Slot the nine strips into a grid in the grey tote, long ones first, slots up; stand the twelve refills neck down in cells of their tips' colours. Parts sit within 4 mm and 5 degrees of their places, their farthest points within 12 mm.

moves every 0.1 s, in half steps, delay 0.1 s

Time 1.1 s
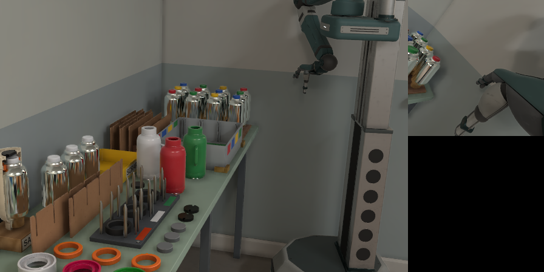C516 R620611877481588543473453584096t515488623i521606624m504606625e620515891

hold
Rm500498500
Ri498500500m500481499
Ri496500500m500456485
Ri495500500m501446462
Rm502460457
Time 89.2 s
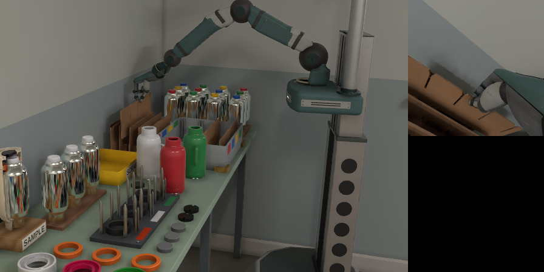C516 R435619819485599497407487533000t515542623i516554625m507544564e543520796

R558442485
R581470478
R597494474
R603504472
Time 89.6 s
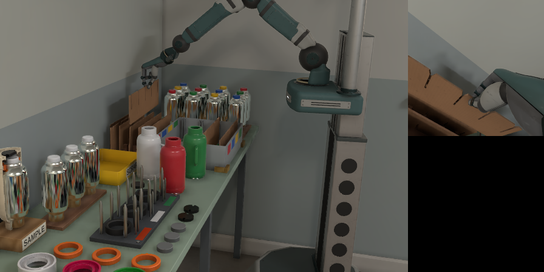C516 R449608815485599497407486533000t515542623i516554625m507545563e555506793

R603506472
R603506472
R605506471
R605506471
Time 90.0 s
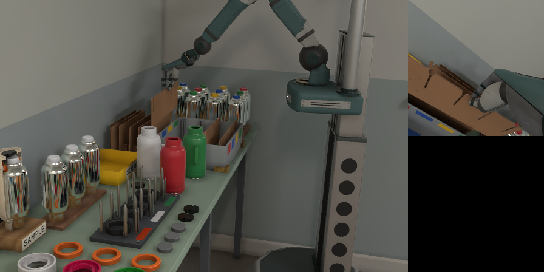C516 R472609810485599497407486533000t515542623i516554625m507545563e567495790

R600510471
R583522475500500500500
R560534484
R531538491
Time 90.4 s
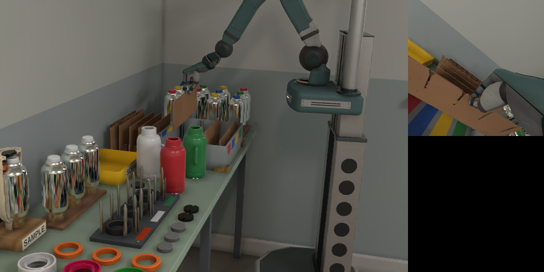C516 R492613804484599497407486533000t515542623i516554625m507545563e574491788

R509534496
R500520500499500498500
hold
R500500500
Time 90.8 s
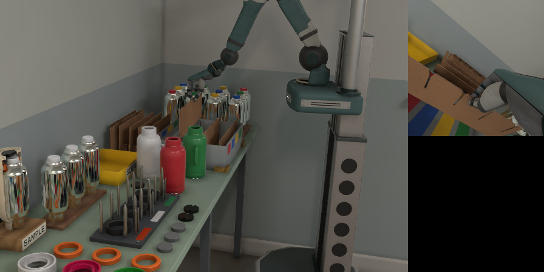C516 R494618803485599497407487533000t515542623i516554625m507545563e571493789

hold
Rt505529485
hold
hold
hold
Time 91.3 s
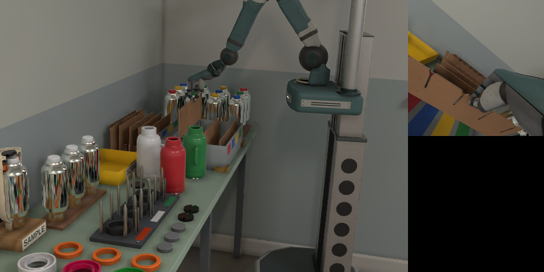C516 R494618803485599497407487533000t515542624i516554625m507545563e571493789

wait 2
R503508501499502503500
R503516503
R501522502498502501500
R500524500
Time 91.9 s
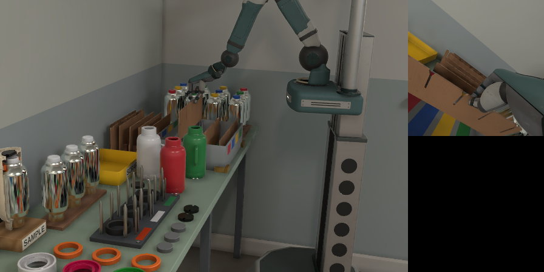C516 R494621804484599496407486535000t515542624i516554625m507545563e568495789

R500532500
R500542500
R501552502
R501560502
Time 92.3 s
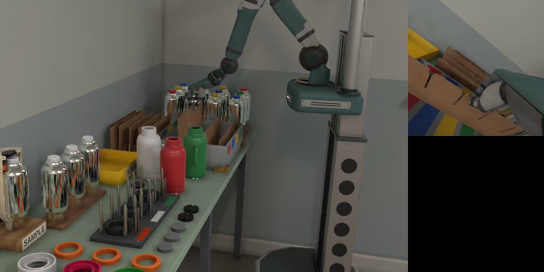C516 R494631804484599496407486535000t515542624i516554625m507545563e560500791

R500560500
R500554500
R500542500
R501530502
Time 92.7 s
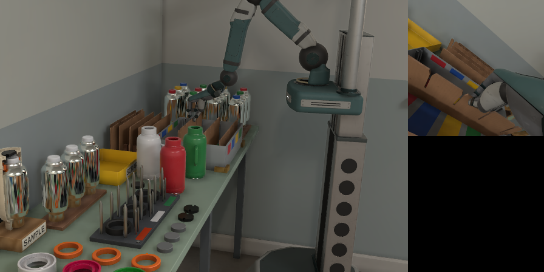C516 R494642804484599496407486535000t515542624i516554625m507545563e551509794

R501522502
R500518500
R500510500
hold
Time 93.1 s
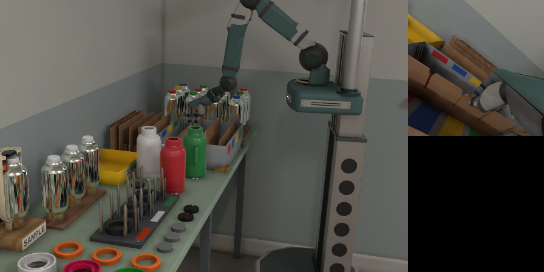C516 R494646804484599496407486535000t515542624i516554625m507545563e549512795

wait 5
Rt503515494i503484493
Rt500499500i500499500
Rt500498500i499502500
Rt500496500i499504500
Rt500492500i499507500m500500502
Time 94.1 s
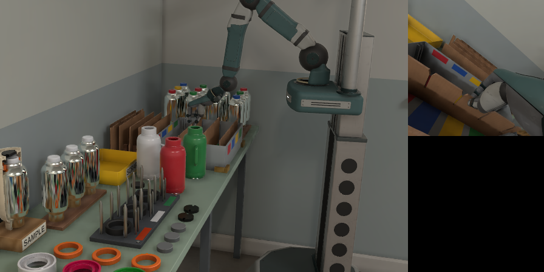C516 R494646804484599496407486535000t515540624i516556625m507545563e549512795

Rt500490500i499508500m500500504
Rt500493500i499504500m500499504
Rm499499507
Rm499500504
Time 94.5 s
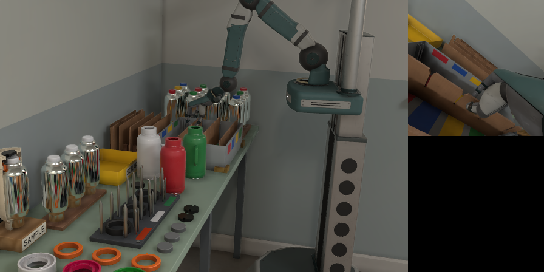C516 R494646804484599496407486535008t515531624i515564625m507544567e549512795

Rm500501504
R500494500m500500502
R500484500m500500502
R500470500m500500502
